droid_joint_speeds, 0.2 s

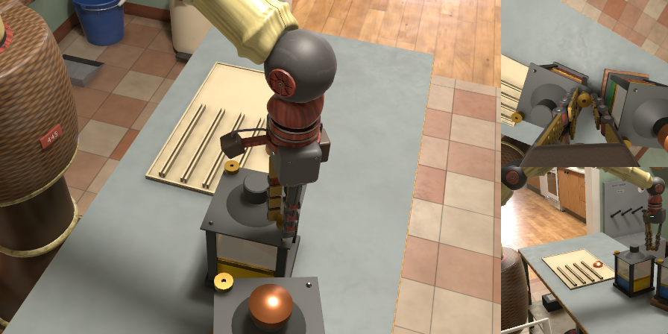R joints 7 45 15 58 0 62 -47, 793 -85 233, 1 0 -100, 64 -77 0, 23. Torso joints 326. Base. Camera 977 -569 881, -31 62 -72, 88 47 2

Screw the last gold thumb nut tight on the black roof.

[0.01, 0.01, 0.03, 0.02, 0.01, -0.07, -0.09, 1.00, 0.000, 0.000, 0.000, 0.00]
